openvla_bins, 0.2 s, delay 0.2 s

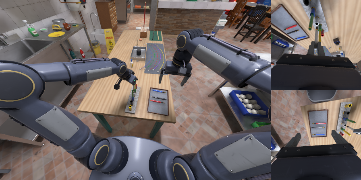R 199 -42 504, 0 63 77, -98 -14 11, 110. L -14 -54 632, 32 26 91, -76 -50 41, 10. Camera 638, 0 -63 -77

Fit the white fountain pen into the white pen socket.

128 128 128 128 128 128 255 128 130 130 128 128 128 0
